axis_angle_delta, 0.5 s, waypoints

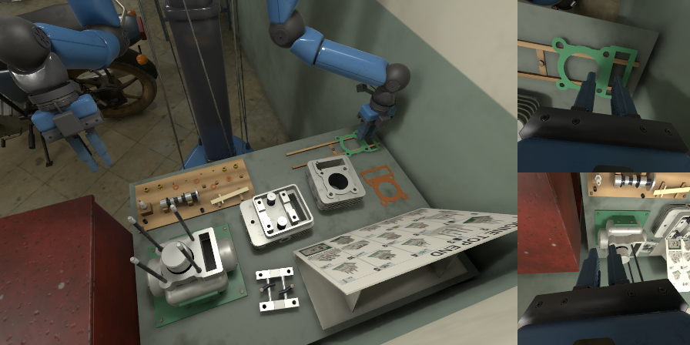R 448 -198 276, 39 16 -91, -39 92 0, 17. L 268 524 38, 0 0 -100, -16 99 0, 28. Base. Camera 803 72 714, -54 9 -84, 15 99 1

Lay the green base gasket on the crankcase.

right position: 0.0 0.0 0.0
left position: 0.1 0.1 -3.0; rotation: -0.04 -0.06 1.00 0.5
base: 0.0 0.0 0.0
